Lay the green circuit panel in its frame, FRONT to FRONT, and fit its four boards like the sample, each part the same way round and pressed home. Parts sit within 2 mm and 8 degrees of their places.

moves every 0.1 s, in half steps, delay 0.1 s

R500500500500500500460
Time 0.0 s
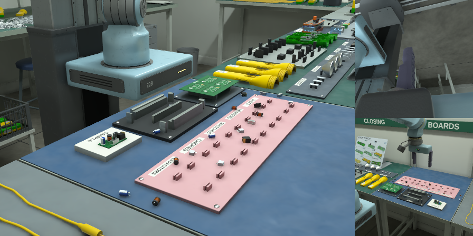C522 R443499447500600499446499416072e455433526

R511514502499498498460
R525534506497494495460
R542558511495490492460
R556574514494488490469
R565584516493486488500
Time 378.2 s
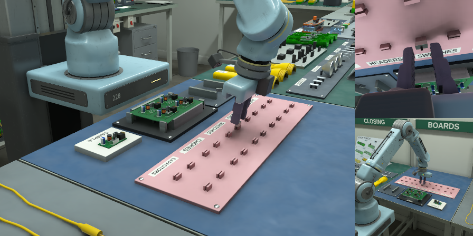C522 R533575432490599507446500416021e494465463

R495500492491498486500
hold
hold
hold
R499502498500502500500
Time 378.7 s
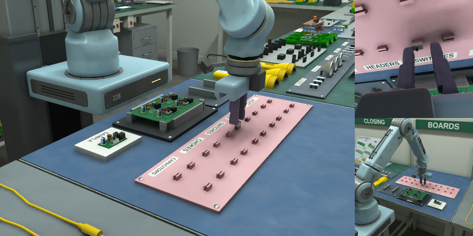C522 R533575431501600500446500416021e490462463

R501506497498504501500
R499506498
hold
R499500498
R499500498500500500479
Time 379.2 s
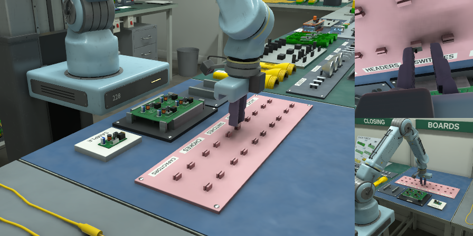C522 R532576430500600499445499417021e491462463

R500500500
hold
hold
hold
hold
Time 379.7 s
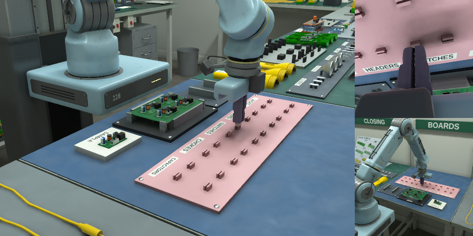C522 R532576430500600499445499417002e491462463

hold
hold
R500486500
R498472501
R488458507
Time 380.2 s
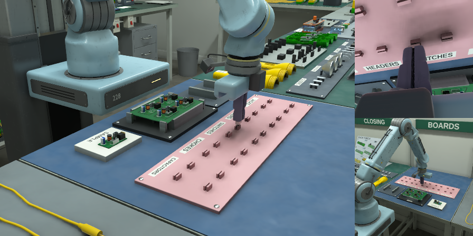C522 R532574430500600499445499417001e491462464

R474456519
R450462537
R429474552
R419484559
R416494558
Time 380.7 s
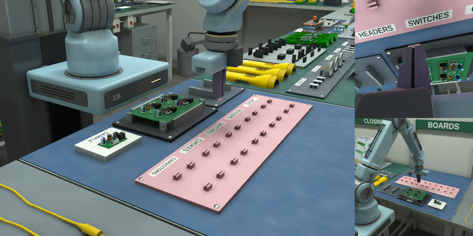C522 R520564439501600499445499417001e482451471

R418500557501498502500
R424504555
R436512548
R450522537
R469528522
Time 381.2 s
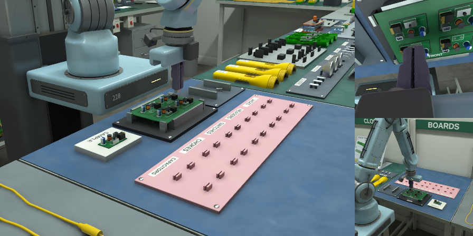C522 R500566453500600499445499416001e472443479

R486530509
R497520502
hold
hold
R500500500
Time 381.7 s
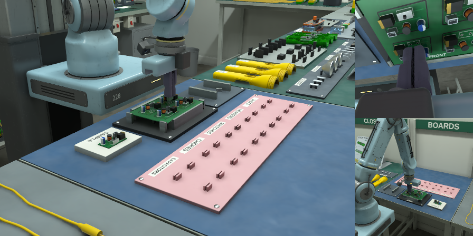C522 R497571455500600499445499416001e474445476

hold
R500502500
R502504499501498497500
R502506499
R500506500500500500500
R500506500
R500510500
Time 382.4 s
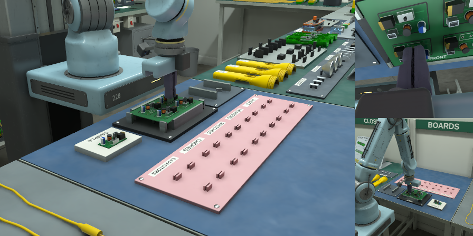C522 R497572455501600499446500416001e474445475

R500512500
R500500500
hold
hold
hold
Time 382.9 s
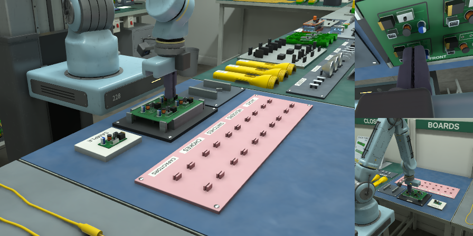C522 R497572455501600499446500416001e474445476

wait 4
R498500501
R498502501500502500500
R500504500
R500506500
R500508500
hold
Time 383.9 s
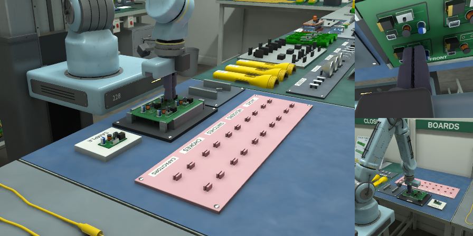C522 R497572455501600499445500416001e474445475

R500500500
hold
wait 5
R501500502500500500510
R501500502500500500507
hold
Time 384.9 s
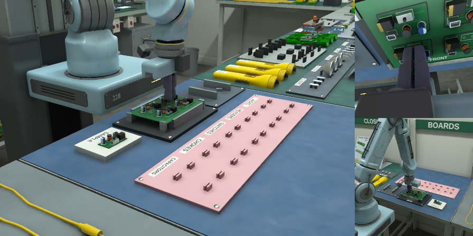C522 R497572455501600499445500416005e474445475

hold
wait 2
R500498500
R500492500
R501476502
R506462506500502500508
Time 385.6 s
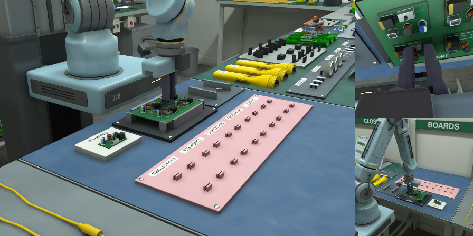C522 R497571455500600499445500416013e474445476

R519464519500514500500
R536478534500530500500
R554494551500548500500
R565508565500560500500
R571518571502566499500
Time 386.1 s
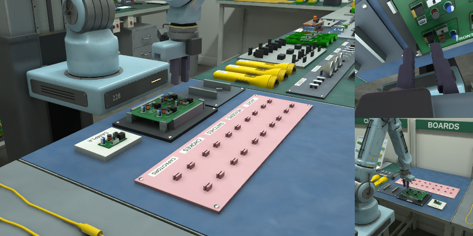C522 R506565464501600499424500434021e475441486

R573522570502566499500
R572524568500566500500
R567524564500562500500
R558524558500554500500
R549522547500544500500
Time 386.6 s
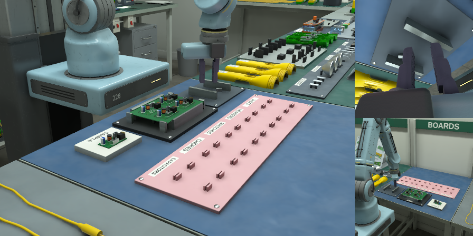C522 R524571483501600500401501488021e492446500

R532522532502530499500
R519524519502518499500
R509516506500508500500
hold
R500500500
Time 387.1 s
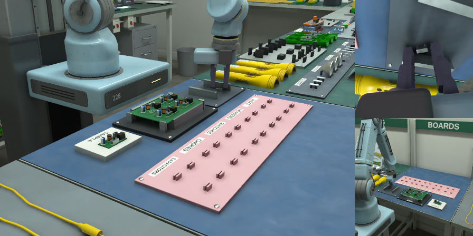C522 R531576490501600500400501509021e501451506

hold
hold
R498506501500502500500
R499514503
R499518503
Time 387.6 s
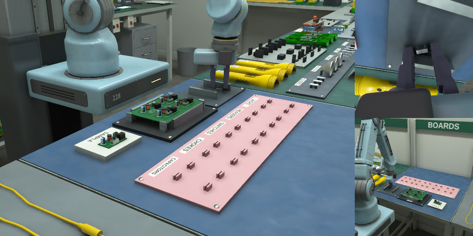C522 R531577490501600500400501510021e502451506

R498516501
hold
R500502500
hold
R500500500500500500479
hold
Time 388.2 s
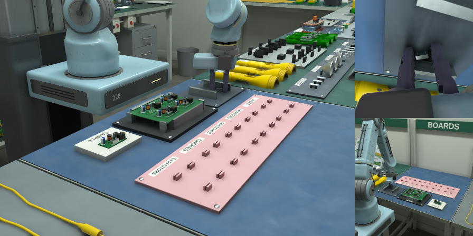C522 R531580490501600500400501510021e504453505

hold
hold
hold
hold
hold
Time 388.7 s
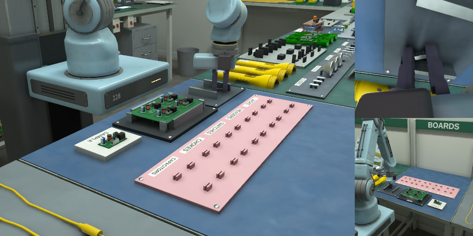C522 R531580490501600500400501510015e504453505

hold
R500488500
R502474496500498500500
R508468476500484500500
R519470452500468500500
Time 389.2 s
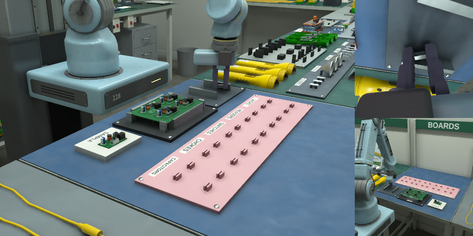C522 R531576489501600500400501507014e502452506

R528482425500452500500
R537492408500440500500
R541502396500434500500
R542504395500432500500
R539504397500434500500
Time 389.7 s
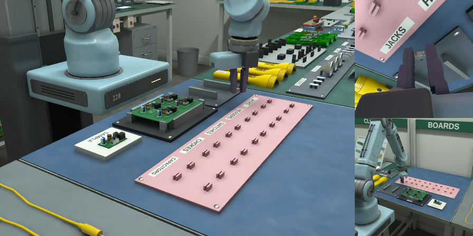C522 R540573466501600500409501458014e500454492

R538506403499436498500
R534510415499444498500
R529516430500452500500
R517524456500470500500
R509530477499484498500
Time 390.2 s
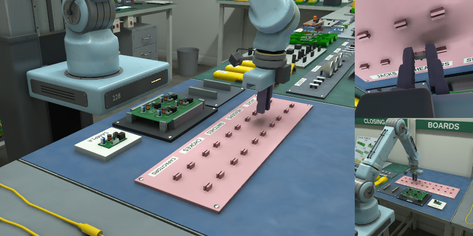C522 R549576444500600500442500418014e501464473

R505520492
R502506499500498500510
R500500500500500500506
hold
hold
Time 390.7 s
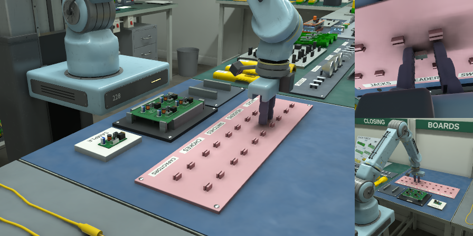C522 R550579442501600500446500416023e503467470

hold
hold
R499496503494500490500
R500494504487500480500
R498494504481500470500
R497498502478500465500
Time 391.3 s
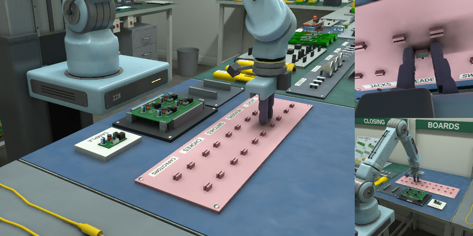C522 R550579443508600495446501416021e501465471

R497496502476500463500
R498496504474500462500
R498496504476500466500
R499496503482500471500
R500498500487500480500
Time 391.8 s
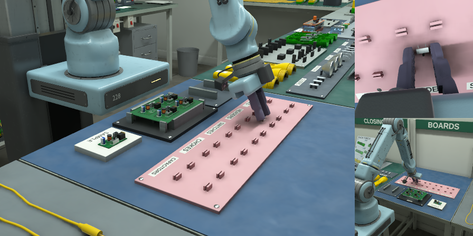C522 R549578443540588475446500416021e499460476

R500500500
hold
hold
hold
R499504498
R498506497
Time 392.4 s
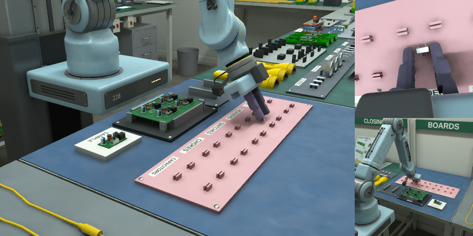C522 R549577443548583470446501416021e499460476

hold
R500502500
R500502500499498498479
hold
R500500500500500500500
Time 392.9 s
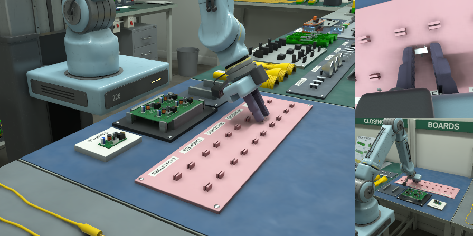C522 R549578443548582470447501415019e499461475

hold
hold
hold
hold
hold
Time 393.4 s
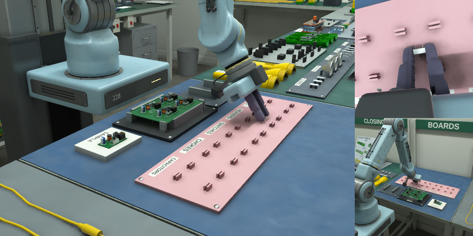C522 R549578443548582470447501415014e499461475

R500486500
R497472499501500502500
R492470495509500514500
R490474492517500527500
R486482490522500535500
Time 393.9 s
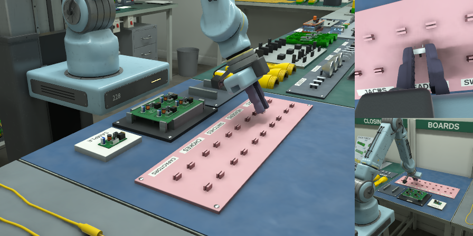C522 R548573442542587474446501416014e496457476

R485490488525500539500
R484496486526500541500
R483498487527500542500
R481498488528500541500
R481502488529502543500
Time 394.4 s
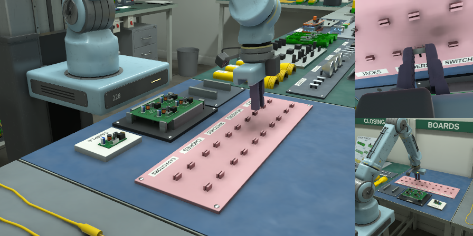C522 R544571439508600495447500415014e493458471

R481502488528502544500
R481502488528500544500
R483502487528500544500
R483502487528500544500
R482502490529502543500
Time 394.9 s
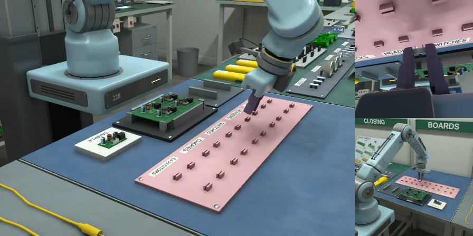C522 R539571435468593520446499416014e502472463

R482504490528502541500
R481504488527500542500
R482504490525500539500
R485508491524500537500
R489516493519500526500
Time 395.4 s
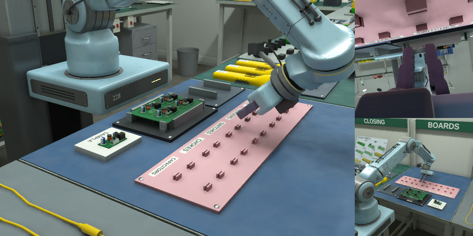C522 R534572432438567539446499416014e512494457

R493522497511500517500
R494514499505500508500
hold
hold
hold
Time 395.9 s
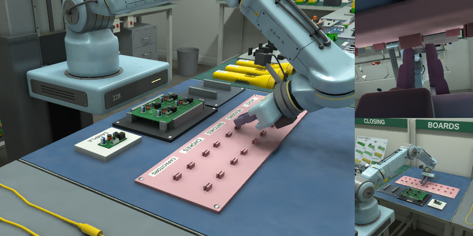C522 R533575431430557544446500416014e515506455

hold
R500504500
R500506500
R500506500
hold
R500504500
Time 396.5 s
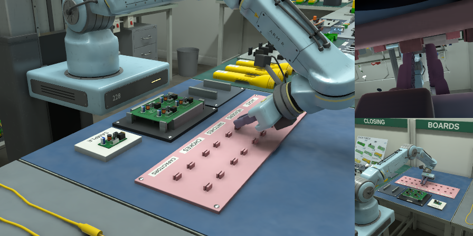C522 R533576431430557544446500416014e515506455

R500506500
hold
hold
hold
R501500502500502500510
R502500503500502500506
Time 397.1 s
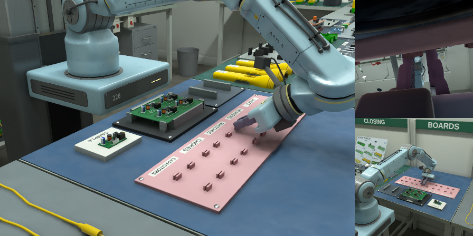C522 R533577431430557544446500416014e515507454

hold
hold
hold
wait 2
R500496500493500493500
R500494500485498481500
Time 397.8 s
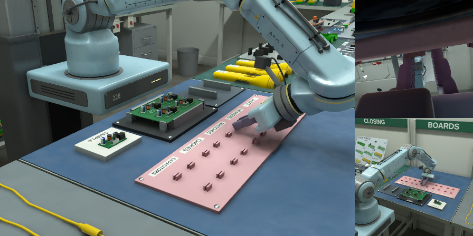C522 R533577432431557545445500416021e515507454

R500492500481498470500e462422496
R500496500478500465500e452414495
R500496500475502461500
R504496502472500459500
R503496501471500457500
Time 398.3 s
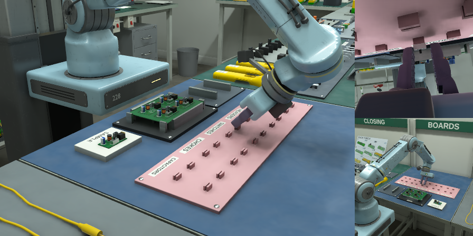C522 R533576432449580533446500416021e506488454

R500496500472500456500
R499496498472500456500
R500496500472498459500
R501498497475498464500
R497498492482500471500
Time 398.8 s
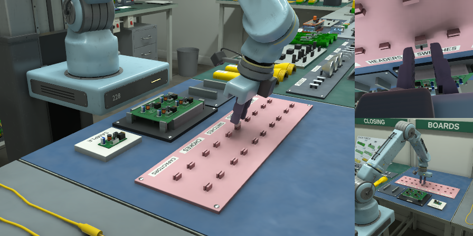C522 R533575432485598509445500416021e493467460

R495498489487500480500
R497500492
hold
hold
hold
